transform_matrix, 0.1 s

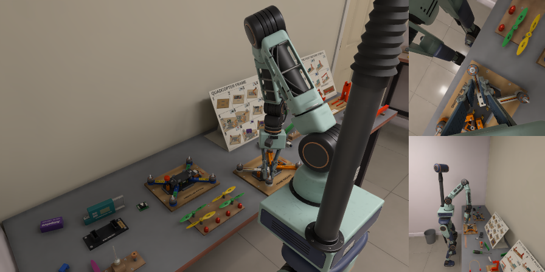R 294 -133 62, -12 13 -98, 71 70 0, 15. Base. Camera -277 664 833, 66 -54 -53, -64 -77 -1
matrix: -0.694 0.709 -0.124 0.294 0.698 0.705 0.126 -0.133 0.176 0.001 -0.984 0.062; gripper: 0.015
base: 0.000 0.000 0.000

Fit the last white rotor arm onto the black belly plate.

matrix: -0.700 0.703 -0.125 0.294 0.692 0.711 0.125 -0.133 0.177 0.001 -0.984 0.058; gripper: 0.009
